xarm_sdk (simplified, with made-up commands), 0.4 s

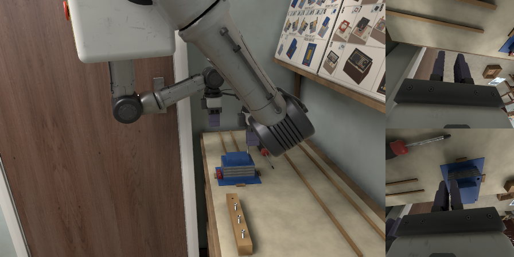R 384 73 113, 0 0 -100, -31 -95 0, 8. L 343 292 117, 0 0 -100, -31 -95 0, 22. Base. Camera -71 -700 489, 29 89 -34, 94 -33 -5
right.set_servo_cartesian([383.6, 72.5, 112.8, -179.8, 0.1, -17.9])
right.set_gripper_position(72)
left.set_servo_cartesian([343.1, 292.4, 117.0, -179.9, 0.0, -18.1])
left.set_gripper_position(198)
base.move(0.0, 0.0, 0.0)

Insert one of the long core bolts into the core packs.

right.set_servo_cartesian([383.6, 71.6, 109.6, -179.8, 0.1, -17.9])
right.set_gripper_position(62)
left.set_servo_cartesian([343.4, 292.5, 117.1, -179.9, 0.0, -18.1])
base.move(0.1, 0.2, 0.0)
